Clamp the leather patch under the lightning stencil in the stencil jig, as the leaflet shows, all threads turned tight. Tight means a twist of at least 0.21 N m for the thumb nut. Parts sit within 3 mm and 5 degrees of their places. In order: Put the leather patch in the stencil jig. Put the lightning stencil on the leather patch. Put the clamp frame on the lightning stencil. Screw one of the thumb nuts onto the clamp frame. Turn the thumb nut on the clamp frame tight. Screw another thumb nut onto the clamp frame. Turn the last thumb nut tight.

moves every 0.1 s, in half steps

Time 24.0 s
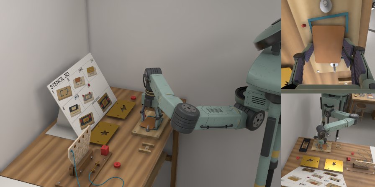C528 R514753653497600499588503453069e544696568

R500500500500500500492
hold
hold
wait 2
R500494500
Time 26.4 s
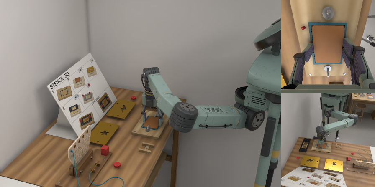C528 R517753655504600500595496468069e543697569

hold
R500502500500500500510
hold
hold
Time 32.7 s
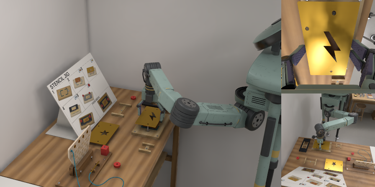C528 R514748656499600499595501468103e544693571

hold
hold
hold
R500502500
R500506500
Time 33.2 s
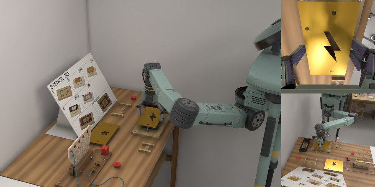C528 R514749656499600500595501468103e544693571

R500510500
R500510500
R500510500
R502508499
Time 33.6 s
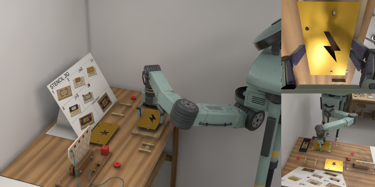C528 R514751656499600499595501468103e544694570

R502508499
R500508500
R500510500
R500510500
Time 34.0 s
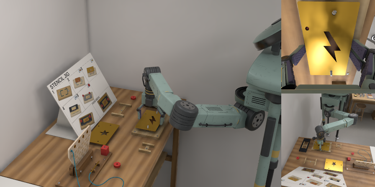C528 R515753656499600500595501468103e543695570

R500508500
R500508500
R500508500
R500506500
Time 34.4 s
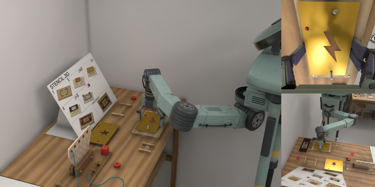C528 R514756656499600500595501468103e543696570

hold
hold
R500498500
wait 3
R500500500500500500510
hold
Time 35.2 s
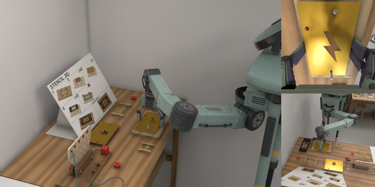C528 R514756656499600500595501468103e543696570

hold
hold
R500496500
R500484500
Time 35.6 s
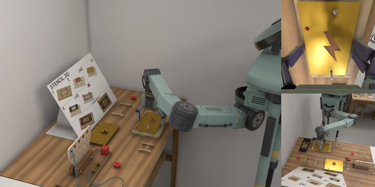C528 R514755656499600500595501468113e543696570

R502466503500496500500
R503446510500490500500
R506442525500478500495
R512464547500456500500
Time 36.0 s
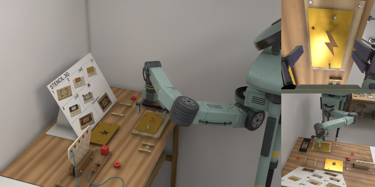C528 R515745658499600500597501476113e543690573

R516486565500440500500e481480554
R518496571500434500500e473502559
R520500572500432500500e475498559
R520502572501432502500e479496562
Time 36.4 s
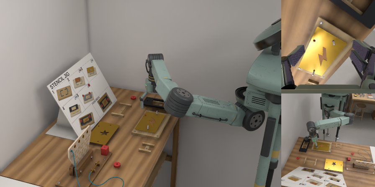C528 R519743671499600499598501518108e539688586

R519502573501432502500e477508563
R518502571502432499500e482504563
R519502570502434499500e491490562
R518500568501436502500e488506561
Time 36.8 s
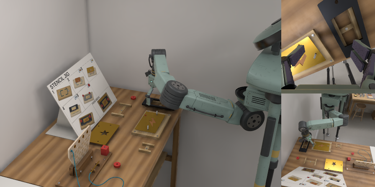C528 R524744689500600499572501569108e535687600

R516500565501438502500e487514559
R514502554502448499500
R511500540502462499500
R507500526503474501500
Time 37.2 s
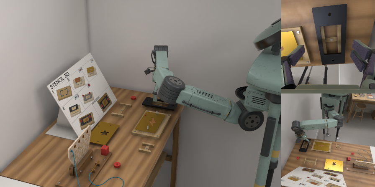C528 R527744700500600499542501591108e534688612

R505500516501484502500
hold
R501500502
hold
R500500500
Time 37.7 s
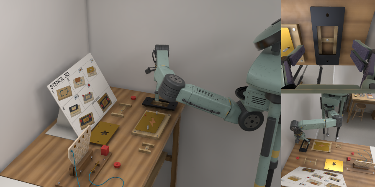C528 R528744703500600500533500594108e534688613

R500502500500500500489
R500512500
R500526500
R501540497
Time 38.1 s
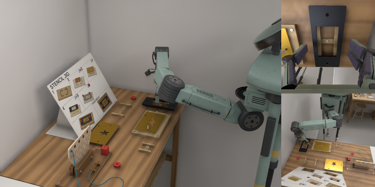C528 R528748703500600500533500595097e534689613

R501544497
R501534497
R500522500
R500510500
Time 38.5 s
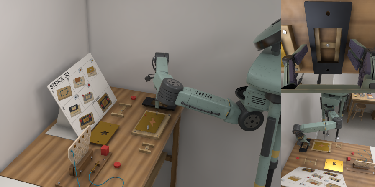C528 R528754703500600500533500594097e533692613

hold
hold
R500500500502500499480
hold
hold
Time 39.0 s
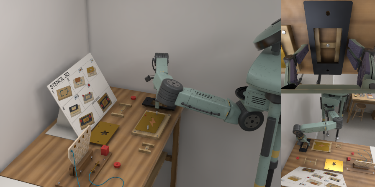C528 R528755703500600500533500595093e533692612

hold
hold
hold
R500500500500500500492
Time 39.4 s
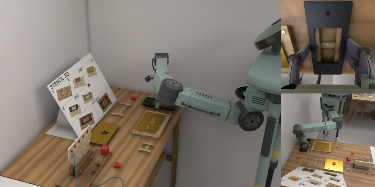C528 R528755703500600500533500594084e533692612

hold
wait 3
R500486500
R499470498
R497448490500508500500
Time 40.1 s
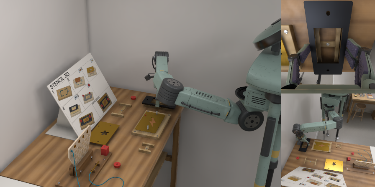C528 R528752703500600500533500594084e533691612

R496438479499520498500
R491454459500540500500
R486480438500558500500
R485496429497564499500
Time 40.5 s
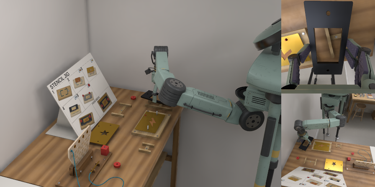C528 R526743696500600501554500584084e534689604

R485498429497566499500
R484498428500568500500
R483500426500568500500
R484500428499568498500
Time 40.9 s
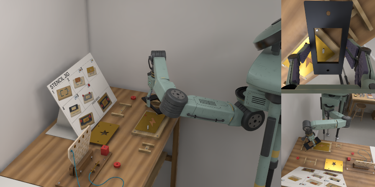C528 R522742678500600500591500541084e535694589

R485498429499568498500
R485498429498566501500e520512441
R486500431498564501500e527496444
R487502440499556498500e523500453
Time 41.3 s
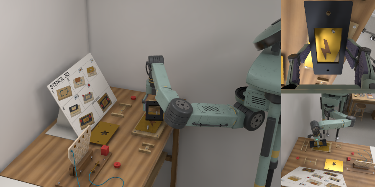C528 R519743662500600500600500491084e540697576

R491504454499544498500e514512466
R494510471498528501500
R496516486500514500500
R499512494
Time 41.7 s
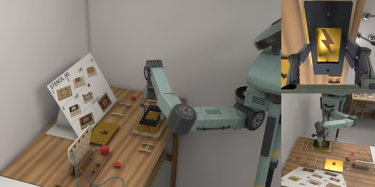C528 R517745655500600500595500468084e542700570

hold
hold
hold
R499500503
R499504503
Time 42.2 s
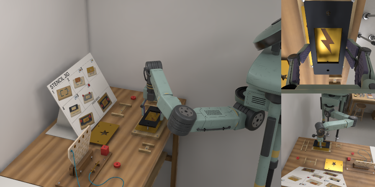C528 R517746655500600500595499468084e542700570

R500508500501500502500
R500510500
R500510500
R500508500
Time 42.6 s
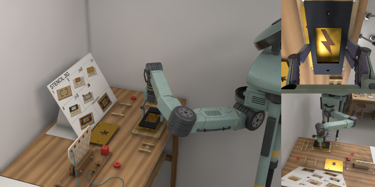C528 R517748655500600500595500468084e542702570

R500508500
R500508500
R500508500
R500508500
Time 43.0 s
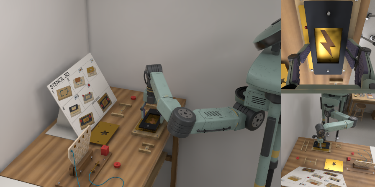C528 R517750655500600500595500468084e542703569

R500508500
R500510500
R500510500
R502508499
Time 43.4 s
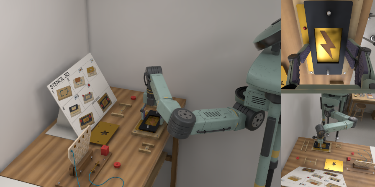C528 R517752655500600500595500468084e541704569

hold
hold
hold
R500502500498502501510
R500502500498502501509
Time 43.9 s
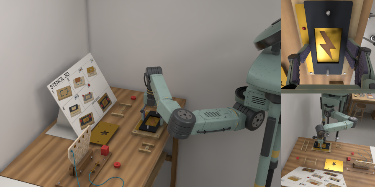C528 R517753655500600500594500467084e541704569

R500502500500500500500
hold
hold
hold
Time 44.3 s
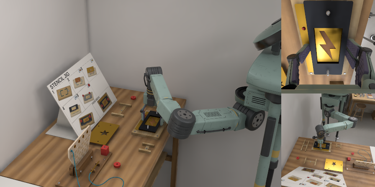C528 R517753655500600500594500467089e541704569

hold
hold
R500492500
R500476500
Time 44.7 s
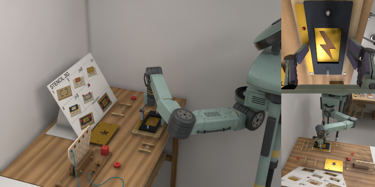C528 R517752655500600500594500467093e541704569

R495458491500494500500
R489444478500482500500
R480452456500464500461
R470478432500446500500
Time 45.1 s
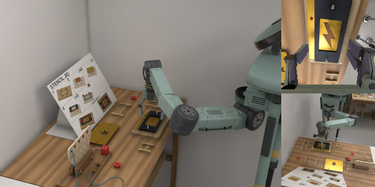C528 R514742650500600500598500481091e544698567

R461496416500434500500
R458502411500428500500
R458500411500428500500
R458500408500428500500
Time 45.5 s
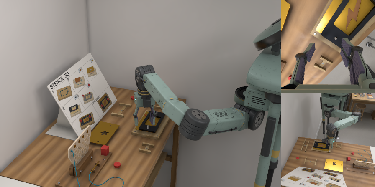C528 R506742634500600500596500527064e553697556

R458502408500428500500
R460502412498428501500
R459500413497428499500
R458500411500430500500
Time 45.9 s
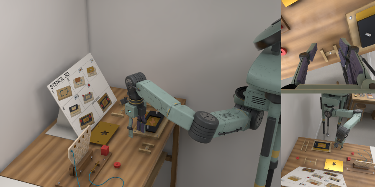C528 R496742611501600500562500579054e560695550

R459500410500428500500
R458500408498426501500
R459500413498430501500
R459502413498432501500
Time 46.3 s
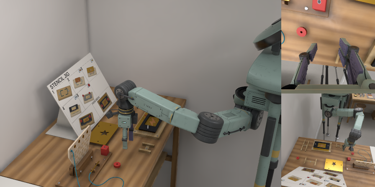C528 R486742591501600500510500599054e563694547

R465502423498438501500
R472500438498450501500
R478500452498462501500
R486500469498474501500
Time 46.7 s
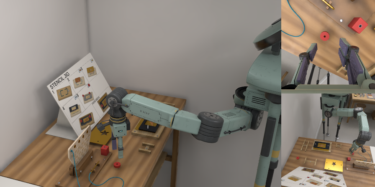C528 R479742577501600500471500596054e563693547

R491500482498484501500
R496500493
R499500498
hold
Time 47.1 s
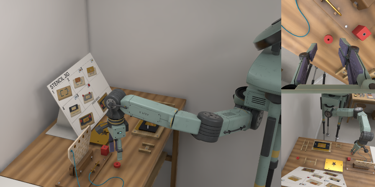C528 R478742575500600500464500593054e563693547

hold
R498506501500502500489
R498514501500506500500
R498526501500512500500
R498536501500516500500
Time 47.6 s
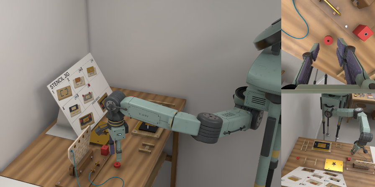C528 R478745575500600500469500595043e563695547

R498546501500514500500
R498546501500508500500
R500536500
R500522500
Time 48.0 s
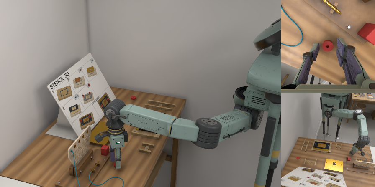C528 R477755575501600500476500597043e562699546

R500510500
hold
hold
R499500498500502500479
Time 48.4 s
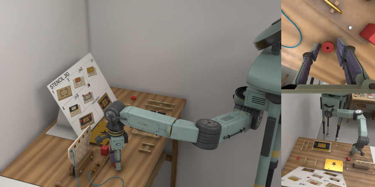C528 R478756575500600500476500597043e562700545

hold
R500500500
hold
hold
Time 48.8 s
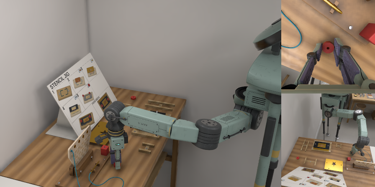C528 R477756575500600500476500597029e562700545

hold
hold
R500500500500500500492
hold
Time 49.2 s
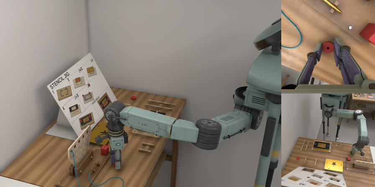C528 R477756575500600500476500597028e562700545

hold
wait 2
R500484500
R501466502
R504438507500496500500e500478507
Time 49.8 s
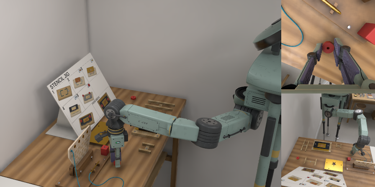C528 R477752575500600500476500597028e563698546

R509422518500490500500
R524442547500472500500
R540472577500456500500
R547492593502448499500
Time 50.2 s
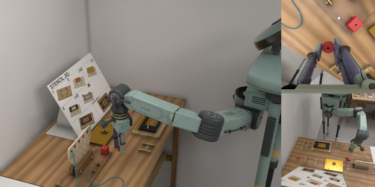C528 R481741582500600500462500592028e564691547

R550498598502446499500
R549502596501444497500
R550502598502444499500e491490512
R550500598502444499500e482504513
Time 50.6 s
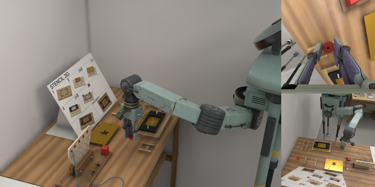C528 R494740606500600499424500565028e564686550

R550500598502444499500e475508517
R549500596502446499500e471506522
R548502595502446499500e474492530
R542502584502452499500e477488531
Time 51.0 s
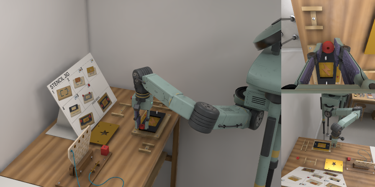C528 R505740627500600500404500529028e559686555

R536502571502460499500e472506527
R523510545502474499500e476518515
R512518523502486499500
R505514509
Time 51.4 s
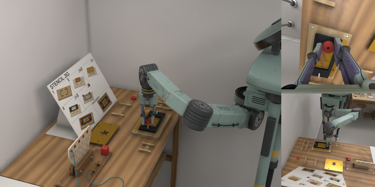C528 R511742638500600500400500508028e554688559

hold
hold
hold
R497502499
R497504499
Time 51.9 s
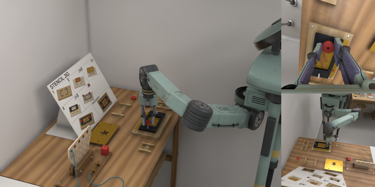C528 R511743638500600501400500508028e554688558

R497508499498498501500
R499508498
R500508500
R500510500
